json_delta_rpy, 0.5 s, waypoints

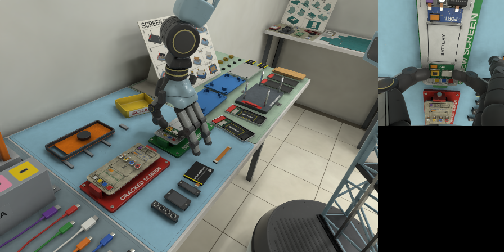R 699 -73 838, 0 0 -100, -78 63 0, 43, tips 0 -34 158, 30 106 171, 0 32 160, -30 105 171. Camera 740 554 1285, -12 -82 -56, -99 7 10

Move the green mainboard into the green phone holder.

{"arm": {"position": {"x": 0.1, "y": 0.2, "z": 0.0}, "grip": 0.29, "thumb": {"thumb_x": 0.0, "thumb_y": -0.9, "thumb_z": 0.0}, "index": {"index_x": 0.0, "index_y": -0.1, "index_z": 0.1}, "middle": {"middle_x": 0.0, "middle_y": 1.1, "middle_z": 0.0}, "ring": {"ring_x": 0.0, "ring_y": 0.7, "ring_z": -0.6}}}
